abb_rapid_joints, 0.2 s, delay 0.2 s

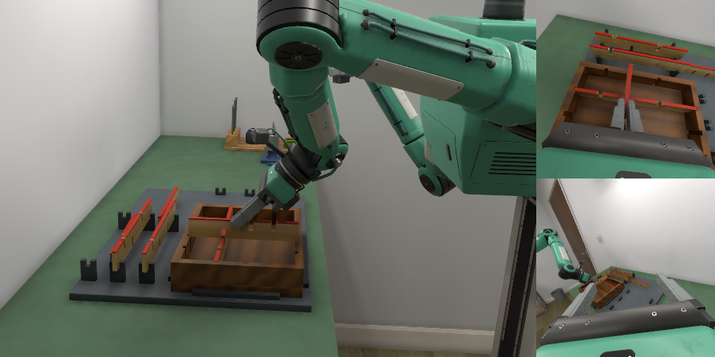R joints -16 30 65 134 -64 78 -30, 351 -429 324, 74 66 -7, 66 -75 -5, 110. L joints 107 21 -131 130 -144 73 126, 517 83 105, 69 -2 -72, -4 -100 0, 6. Torso joints 658. Base. Camera 476 1137 510, -1 -96 -29, -100 0 4
T_ROB_R: MoveAbsJ [-15.9,29.7,64.7,133.6,-64.3,78.3,-30.4], vmax, fine, tool0;
T_ROB_R: g_MoveTo 110.0;
T_ROB_L: MoveAbsJ [107.3,20.8,-130.8,130.2,-144.3,73.4,125.6], vmax, fine, tool0;
T_ROB_L: g_MoveTo 5.9;
Set_torso [658.2];
Set_base [0.0,0.0,0.0];

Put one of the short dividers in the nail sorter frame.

T_ROB_L: MoveAbsJ [107.1,20.8,-130.7,129.8,-144.2,73.2,125.5], vmax, fine, tool0;
T_ROB_L: g_MoveTo 0.0;
Set_base [0.0,-0.2,0.0];
